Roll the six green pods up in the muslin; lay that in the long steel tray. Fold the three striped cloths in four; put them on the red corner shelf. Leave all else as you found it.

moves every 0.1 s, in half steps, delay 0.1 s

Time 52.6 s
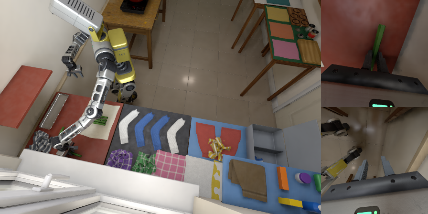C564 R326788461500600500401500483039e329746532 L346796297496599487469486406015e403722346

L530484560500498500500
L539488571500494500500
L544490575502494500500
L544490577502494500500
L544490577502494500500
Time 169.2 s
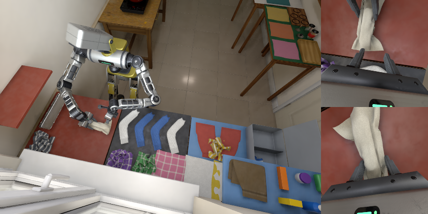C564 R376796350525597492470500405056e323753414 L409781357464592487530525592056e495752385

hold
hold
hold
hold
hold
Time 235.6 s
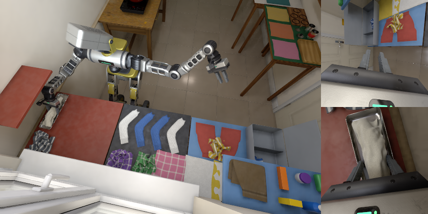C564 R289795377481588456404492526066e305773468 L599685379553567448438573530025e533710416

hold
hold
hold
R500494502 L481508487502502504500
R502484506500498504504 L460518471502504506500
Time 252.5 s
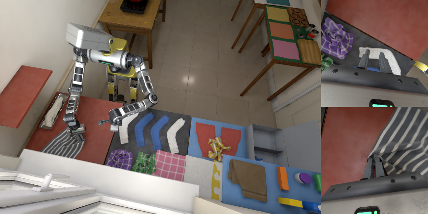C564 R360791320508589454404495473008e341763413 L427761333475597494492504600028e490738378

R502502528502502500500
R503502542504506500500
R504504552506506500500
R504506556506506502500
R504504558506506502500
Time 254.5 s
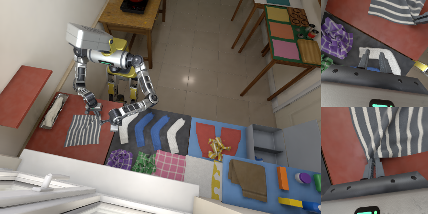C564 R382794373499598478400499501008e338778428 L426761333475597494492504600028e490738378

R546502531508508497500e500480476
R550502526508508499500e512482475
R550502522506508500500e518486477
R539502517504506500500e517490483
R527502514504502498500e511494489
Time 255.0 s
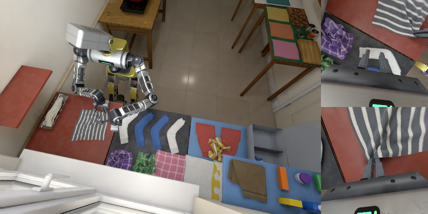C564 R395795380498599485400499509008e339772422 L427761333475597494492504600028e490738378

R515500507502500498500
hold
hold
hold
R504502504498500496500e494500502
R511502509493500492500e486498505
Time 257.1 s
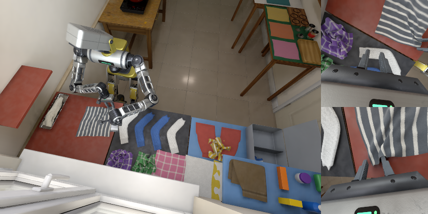C564 R405794388514594469402517507038e334772423 L427761333475597494492504600028e490738378

R500496500 L500498500
R500486500e500484498 L500488500e504484500
R500474500e500470500 L500474500e504468502
R500464500e500462500 L500460500e502460500
R500454500e502460498 L500452502e500458498
R500450500e504458496 L500450500e498456498
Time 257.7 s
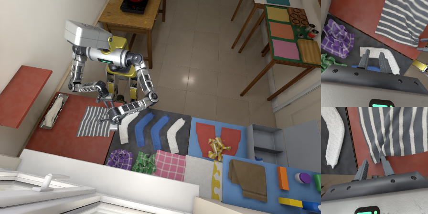C564 R405788388514594469402517507038e334766423 L426755333475597494492504600028e491732377

R500456500e502458498 L500456500e500458500
R500460500e500460500 L500462500e500462500
R500462500e500460500 L500462500e500462500
R500462500e500460500 L500460500e500460500
R500462500e500460500 L500460500e500460500
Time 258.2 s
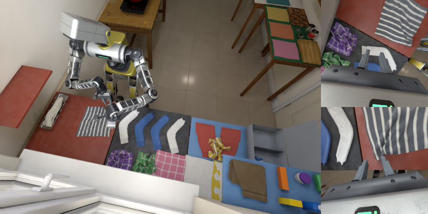C564 R405776388514594469402517507038e334755422 L427743333475597494492504600028e490721377

R500462500e500462500 L500462500e502462500
R500464500e500464502 L500464500e500464500
R500462500e500462500 L500462500e500462500
R500462500e500462500 L500462500e500462500
R500464500e500462500 L500464500e502464500
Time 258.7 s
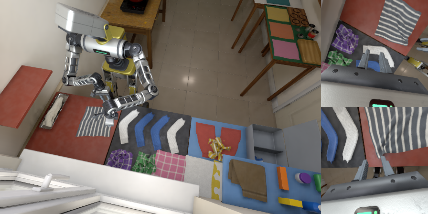C564 R405765388514594469402517507038e334744422 L426732333475597494492504600028e490710377

R500472500e498464504 L500472500e502466502
R500484500e496472506 L500484500e502476504
Re498488504
hold
hold
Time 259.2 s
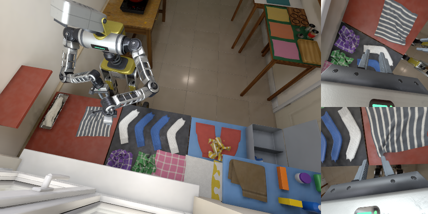C564 R405759388514594469402517507038e334736423 L426726333475597494492504600028e491703378

hold
hold
R490506501502506500500 L497512514500500498500
R480514501504516498497 L494526529500502496500
R472522502506524496500 L493542541500504494500
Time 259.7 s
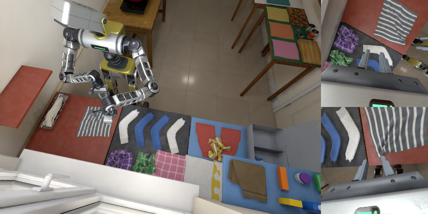C564 R404760388513594470402517511037e333737424 L426728335476597494492504600028e491704378

R466528503508528493500 L492550551500504494500
R462532503508530493500 L490554557502504494500
R462530503508530493497 L488554557502502494500
R464530501510530493500 L488556555502502494500
R462530501510532495500 L488556553502504494500
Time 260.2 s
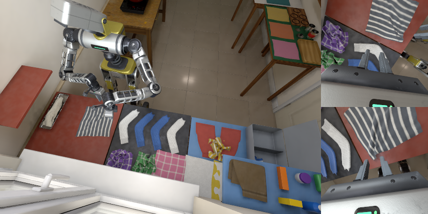C564 R394768389512596473410522539032e328741432 L423742349481598495495504600028e494711382

R458530501508532495500 L486556553502504494500
R458530501508530493500 L484554553502504494500
R460526499510532495500 L483550547502504494500
R462522499510532497497 L485546541500504494500
R464520501508532499500 L485544537500504496500
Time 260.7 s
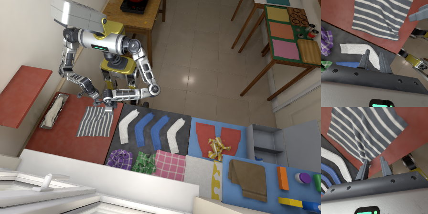C564 R383776389509597479428521566032e323744441 L419757363487599496499504600028e494719385

R464520501508532501500 L485542535502502496500
R464518499508534501500 L484540533502502494500
R464518499510534499500e493502511 L482540531502502494500
R462516499510532499500e491500509 L482542531502502496500
R462516497508532499500e495502510 L482542531502504496500
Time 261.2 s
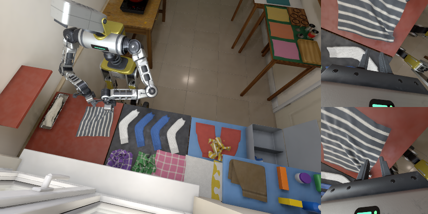C564 R373781389503599486452514587029e322745446 L415769373492600498502503600028e490725387

R464516499508534499500e497502512 L482540531502502496500
R462516499508534499497 L480542532502502496500
R462516499510532501497 L482542531502504494500
R462518499510532501500 L482542531
R462516497508532499500 L480540532500502496500
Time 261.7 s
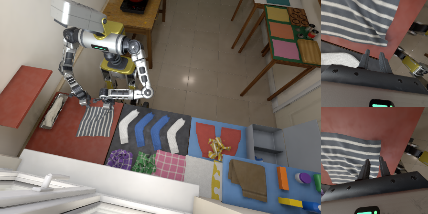C564 R362785388500600494482506598026e321746449 L410780381497600499505501600028e484731389

R464516499508532499500 L482538529500502494500
R472512500506526500500 L486532523502502496500
R482508499504516500500 L491522515
R490504499502508502500 L497510508
hold
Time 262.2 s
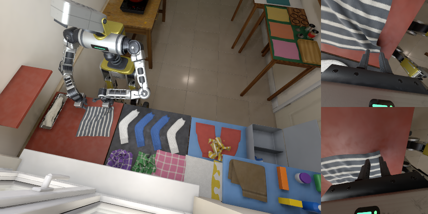C564 R354789388500600500505500600026e320747450 L406789388500600500506500600028e478735392

R502500500500500500500
hold
R500500500 L500500500
Re512510503
Re529520510
Re539524511
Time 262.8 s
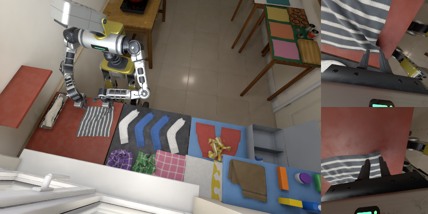C564 R354789388500600500506500600026e321747451 L406789388500600500506500600028e478736392

Re531518508
hold
hold
R500504500 L500504500
R500510500 L500510500500498498500
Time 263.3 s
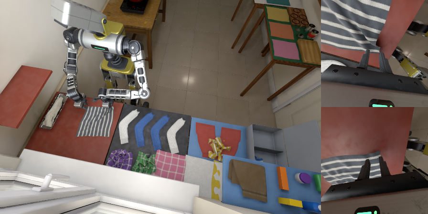C564 R354789388500600500506500600026e327751453 L406789388500600500506500600028e478736392

R500516502 L502518500500496498500
R500520502 L502520500500496500500
R500522502 L502520500500496500500
R500520500 L502520500500496500500
R500516500 L502516500
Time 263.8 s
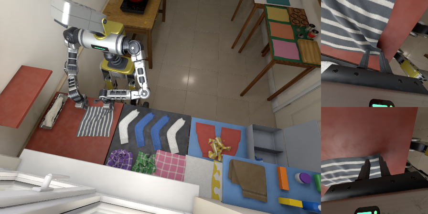C564 R354794388500600500506500600026e328752454 L406794388501600500502500600028e478737393

R500510502 L502512500500498500500
R500504500
hold
L500500500500500500497
R500500500
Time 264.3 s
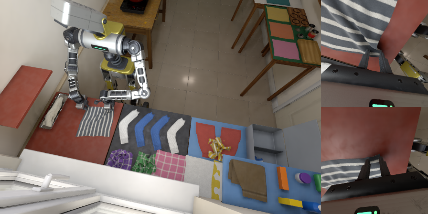C564 R354796388500600500506500600026e328752454 L406796388500600500501500600027e478738394

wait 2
R500504500 L500502500
R500510500 L500508500
R500512500
R500510500
R500506500
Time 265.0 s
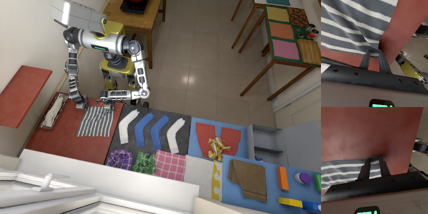C564 R354798388500600500506500600026e328752455 L406797388501600500501500600025e478738394

R500506500 L500502500
L500504500
R500506502
R500506502500500500494 L498502500500500500495
L498502500
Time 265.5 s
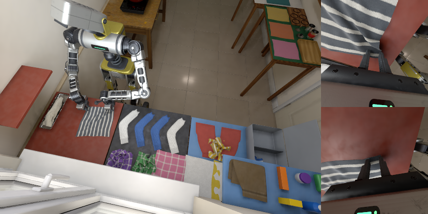C564 R354798388500600500506500600026e328752455 L406798388500600500501500600025e478738394

L500502500
hold
R500504502502500500495 L502502498500500500497
L500504498500500500497
R498506500
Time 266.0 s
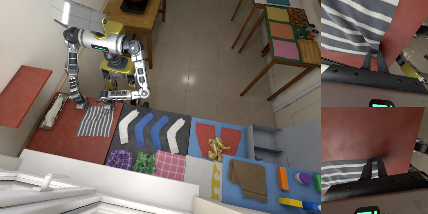C564 R354798388500600500506500600016e328752455 L406798388500600500501500600017e478739394

hold
R500506500500500500495 L500504500500500500494
hold
hold
R498504500
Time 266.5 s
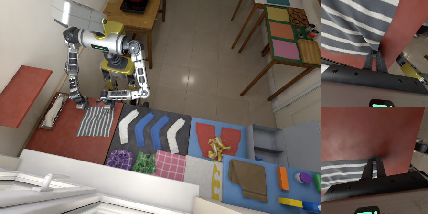C564 R354798388500600500506500600012e328752455 L406798388500600500501500600012e478739394

R498504500502500500496 L500504500500500500497
hold
R500506500
hold
R500504502500500500497 L502504500500500500497
hold
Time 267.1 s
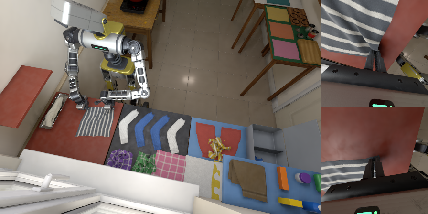C564 R354798388500600500506500600007e328752455 L406798388500600500501500600008e478739394

R498506500500502500507 L502504500500500500507
hold
hold
R500506502 L500506500
R500506502500500500495 L500506500500500498495
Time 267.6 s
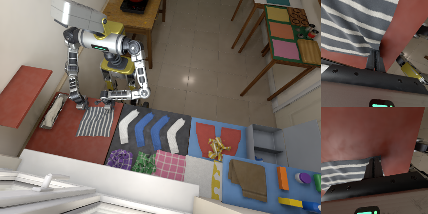C564 R354798388500600500506500600004e328752455 L406798388500600499501501600004e478739394

hold
L502504500
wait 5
R498500502502498500500 L502498500502500500500
R498492500502496500510 L502492500502500500510
R497484492500496500509 L499482492500502500509
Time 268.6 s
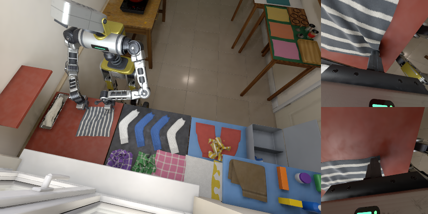C564 R354798388500600500506500600000e328752455 L406798388500600500501500600000e478739394

R497476484500496500514 L499476484500502500520
R496476474 L500478474
R495482462500498500510 L501482464502500500510
R495488456 L501488456
R494494452500500500509 L499492454500500500509
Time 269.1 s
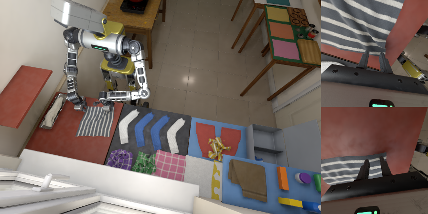C564 R353793383500600500503500600030e328751449 L407793382500600501502499600030e478736392

R492498450 L498498452
R492502448500500500509 L498502450500500500510
R492504448 L500504450
R494506450500500500503 L500506450
R495512458 L501512460
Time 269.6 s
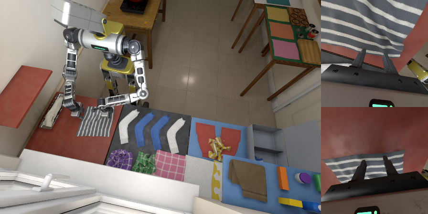C564 R351792369500600501502499600048e332746437 L406792369500600501502499600049e475733388

R496516470 L500518472498500500503
R497516482 L499516482
R497512488 L499512488
L500506494
R500502498
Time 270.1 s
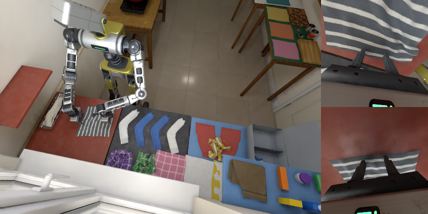C564 R350796361500600501503499600051e335744431 L406796361500600500502500600052e473732387

hold
hold
R500502500 L500502500
R500510502 L500508500
R500516502 L500512500
R500514500
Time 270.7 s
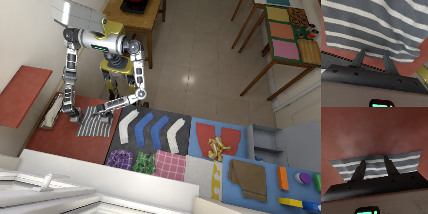C564 R350797361500600501503499600051e335744431 L406797361500600500502500600052e472732388

R500510500 L500500500
L500500500
L500504500
hold
R500508502502500500493 L500504498500500500495
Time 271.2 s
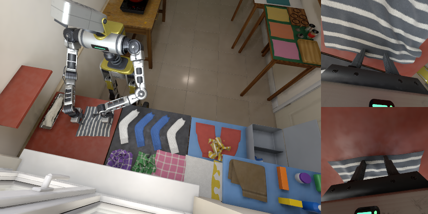C564 R350798361500600500503500600051e335744431 L406798361500600500502500600052e472733388

L498504498
R500506502 L498504500500500500492
L500504500
R500508502
L500506500
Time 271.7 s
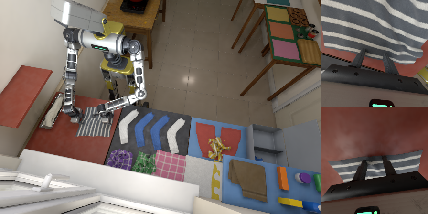C564 R350798361500600500503500600044e335744431 L406798361500600500502500600050e472733388

R500508502500500500496 L500506500502500500496
hold
R500508502502500500500
hold
R500508502502500500494 L502506500500500500494
